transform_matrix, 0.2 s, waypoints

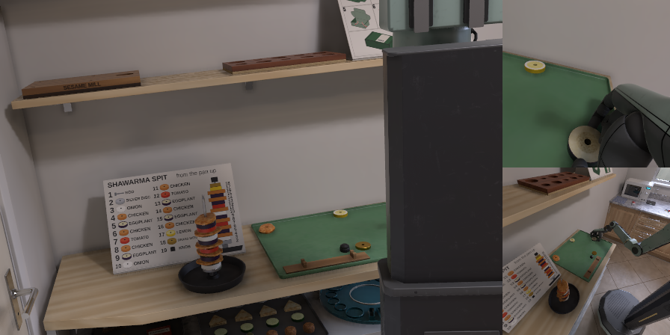R 676 -34 887, -1 36 -93, 100 9 3, 30, tips 22 22 132, 21 91 134, 8 52 84, -13 48 75. Base. Camera -1034 226 1617, 95 13 -28, 11 -99 -9
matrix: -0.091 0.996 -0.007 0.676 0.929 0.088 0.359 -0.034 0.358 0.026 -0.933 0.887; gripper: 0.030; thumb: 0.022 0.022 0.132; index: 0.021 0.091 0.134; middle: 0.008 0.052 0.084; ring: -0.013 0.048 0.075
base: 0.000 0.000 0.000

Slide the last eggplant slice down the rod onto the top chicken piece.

matrix: -0.092 0.996 -0.005 0.676 0.929 0.088 0.360 -0.035 0.359 0.029 -0.933 0.892; gripper: 0.015; thumb: 0.022 0.025 0.132; index: 0.022 0.087 0.133; middle: 0.008 0.052 0.080; ring: -0.013 0.048 0.072
